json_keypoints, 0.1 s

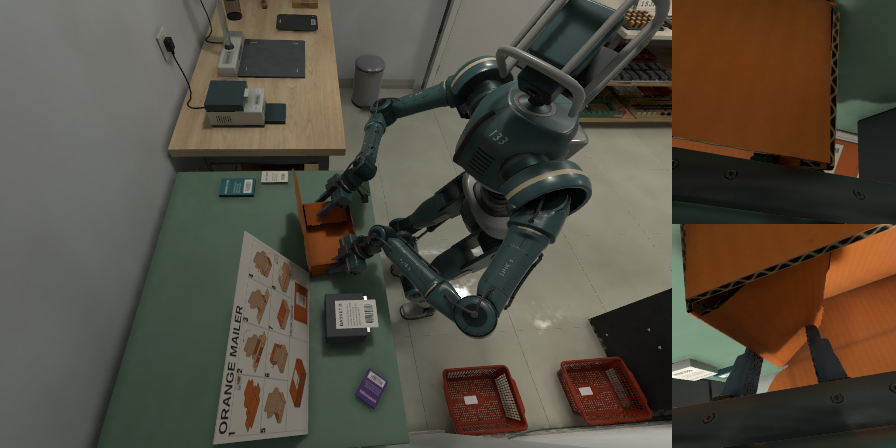R 551 -4 64, 67 15 -73, -8 99 13, 44. L 530 204 32, 66 6 -75, -9 100 1, 9. Base. Camera 595 601 901, -9 -54 -84, -99 9 5
{"right": {"points": [470.9, -21.8, 151.6, 553.6, -35.7, 59.9, 548.7, 27.6, 68.3]}, "left": {"points": [450.0, 196.5, 121.2, 528.3, 218.9, 31.8, 530.9, 189.6, 31.6]}, "base": [0.0, 0.0, 0.000]}

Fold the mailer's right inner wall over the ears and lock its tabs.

{"right": {"points": [472.1, -16.1, 132.5, 553.3, -30.1, 42.2, 549.3, 16.6, 43.5]}, "left": {"points": [445.7, 194.6, 106.7, 525.8, 215.7, 18.8, 528.1, 187.8, 18.6]}, "base": [0.1, 0.1, 0.000]}
